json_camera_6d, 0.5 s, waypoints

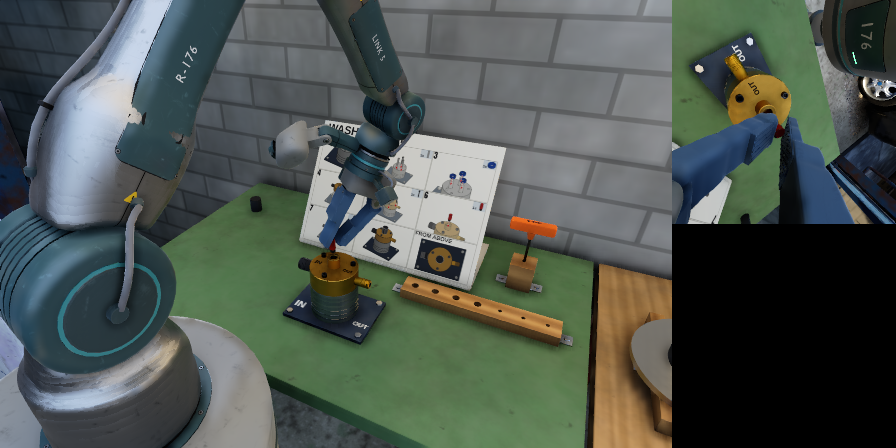R -12 26 786, -42 84 35, -85 -23 -47, 10. Base. Camera 601, -2 -85 -52
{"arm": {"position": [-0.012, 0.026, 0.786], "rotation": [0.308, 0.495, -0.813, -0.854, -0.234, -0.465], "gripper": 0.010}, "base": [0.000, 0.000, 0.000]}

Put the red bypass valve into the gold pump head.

{"arm": {"position": [-0.010, 0.048, 0.795], "rotation": [0.308, 0.492, -0.814, -0.835, -0.271, -0.479], "gripper": 0.007}, "base": [0.000, 0.000, 0.000]}
